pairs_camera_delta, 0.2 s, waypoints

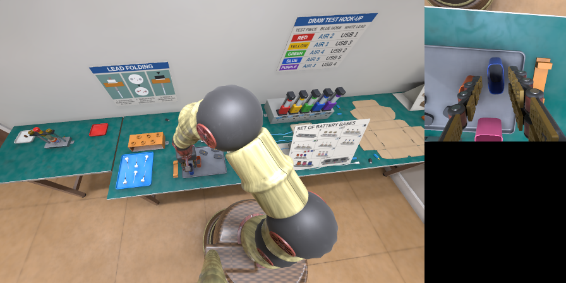R -125 138 891, -1 51 86, -97 19 -12, 40. Base. Camera 930, 0 -51 -86

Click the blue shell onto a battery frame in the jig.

position x=-1 y=+8 z=+10 | base forward=+0 left=+0 turn_left=+0.0
